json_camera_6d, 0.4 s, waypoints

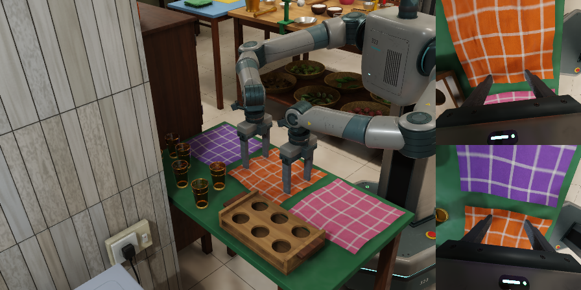R 139 52 1578, 7 85 52, 76 -39 52, 90. L 264 127 1441, 7 85 53, 76 -39 52, 90. Base. Camera 1648, -7 -85 -52
{"right": {"position": [0.139, 0.052, 1.578], "rotation": [-0.647, -0.360, 0.672, 0.759, -0.388, 0.523], "gripper": 0.090}, "left": {"position": [0.264, 0.127, 1.441], "rotation": [-0.646, -0.367, 0.669, 0.760, -0.385, 0.523], "gripper": 0.090}, "base": [0.000, 0.000, 0.000]}

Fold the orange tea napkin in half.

{"right": {"position": [0.139, 0.056, 1.581], "rotation": [-0.647, -0.361, 0.672, 0.759, -0.387, 0.524], "gripper": 0.110}, "left": {"position": [0.265, 0.130, 1.443], "rotation": [-0.646, -0.367, 0.669, 0.760, -0.386, 0.523], "gripper": 0.110}, "base": [0.000, 0.000, 0.000]}
